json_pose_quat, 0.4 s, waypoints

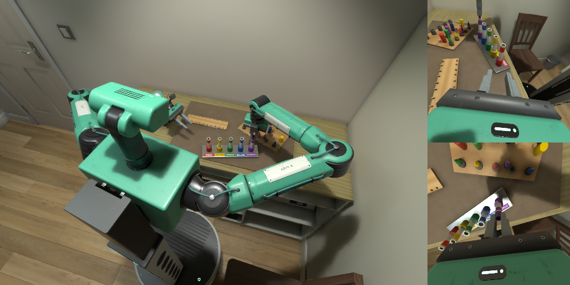R 536 -241 151, 0 0 -100, 3 -100 0, 11. L 466 103 135, -13 -89 -44, -99 15 0, 30. Base. Camera -183 -379 1044, 53 27 -80, 44 -90 -1
{"right": {"position": [0.536, -0.241, 0.151], "rotation": [0.001, 1.000, 0.015, -0.002], "gripper": 0.011}, "left": {"position": [0.466, 0.103, 0.135], "rotation": [0.402, 0.555, -0.641, 0.345], "gripper": 0.030}, "base": [0.000, 0.000, 0.000]}

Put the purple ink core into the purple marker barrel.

{"right": {"position": [0.536, -0.241, 0.140], "rotation": [0.001, 1.000, 0.015, -0.001], "gripper": 0.009}}
